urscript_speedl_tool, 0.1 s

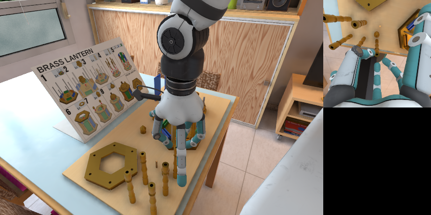R 36 330 321, 0 100 0, 96 0 29, 28, tips 0 -22 146, 111 -36 131, 13 17 146, -13 18 147, -112 -36 130. Camera 488, -1 58 82, 100 1 0

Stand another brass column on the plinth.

speedl(in_tool([0.010, -0.013, 0.036, 0.00, 0.00, 0.00]), a=5)
rq_move(210)
set_thumb([0.000, 0.000, 0.000])
set_index([0.000, 0.000, 0.000])
set_middle([0.000, 0.000, 0.000])
set_ring([0.000, 0.000, 0.000])
set_little([0.000, 0.000, 0.000])
